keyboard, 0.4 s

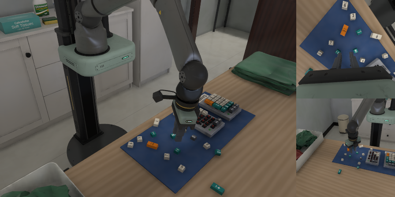R 108 539 573, -10 100 2, -11 -3 99, 24. Base. Camera 596, 1 57 82, 100 -2 0

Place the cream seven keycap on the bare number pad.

> a31 f11 s47 k1 e12 j2
